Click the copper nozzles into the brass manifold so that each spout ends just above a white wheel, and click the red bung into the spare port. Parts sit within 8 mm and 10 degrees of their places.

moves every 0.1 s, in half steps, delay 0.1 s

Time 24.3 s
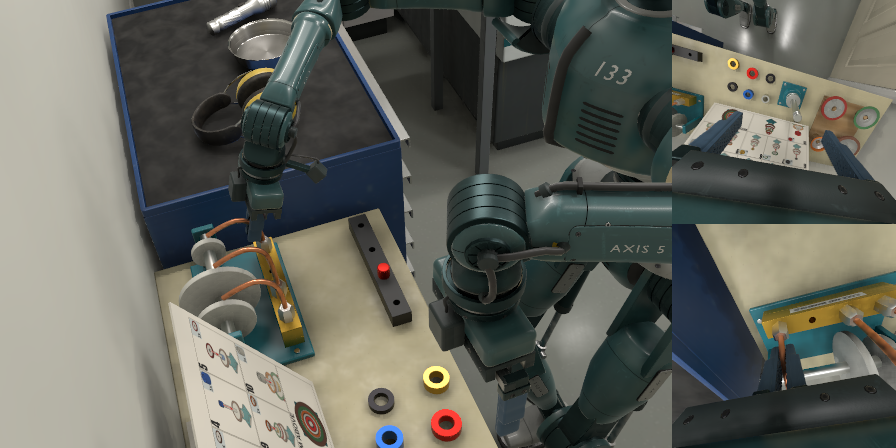C545 R442720469474596492529500404007e484654542 L516660360501600500533500406110e591610356

hold
hold
hold
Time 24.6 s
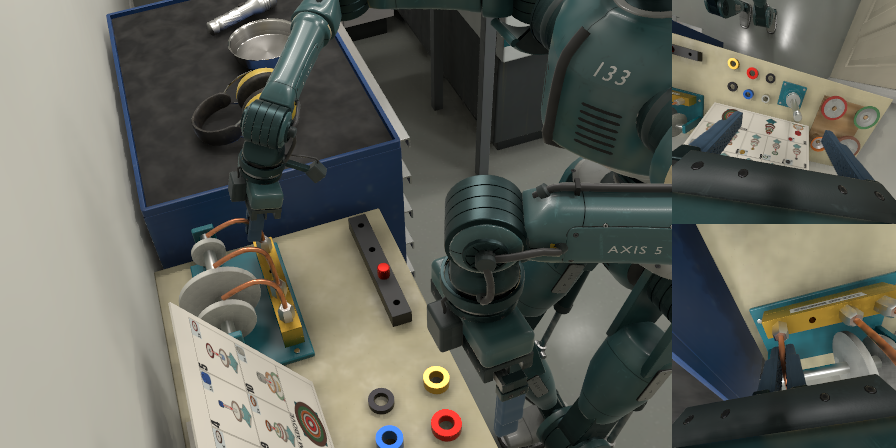C545 R442720469474596492529500404007e484654542 L516660360501600500533500406110e591609356

R502496500502500500533
hold
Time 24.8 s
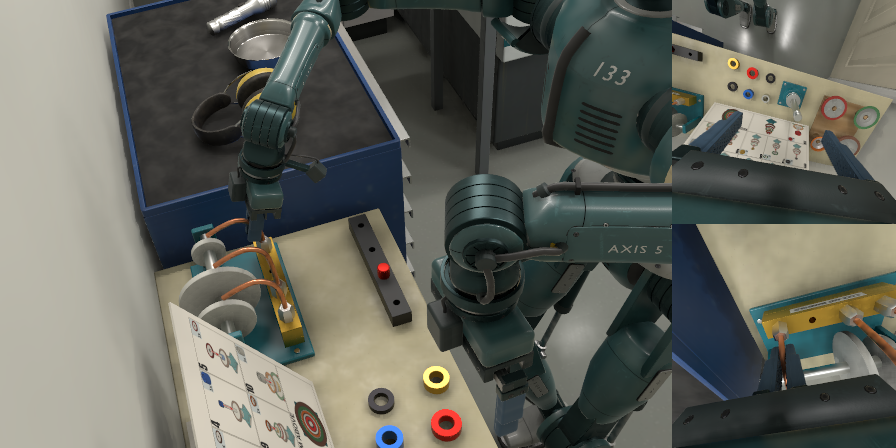C545 R442720469474596492529500404008e484654542 L516660360501600500533500406110e591609356

R502498500500500498500
hold
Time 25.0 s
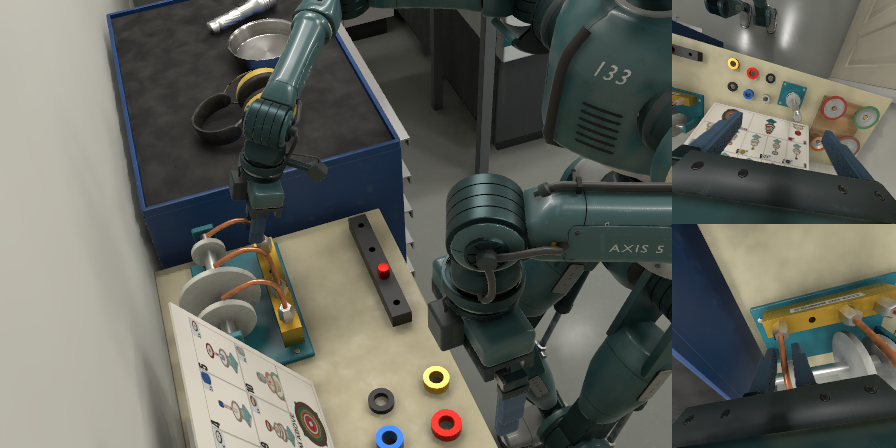C545 R442719469474596492529500404030e484654542 L517660360500600500533500406110e591609356

hold
hold
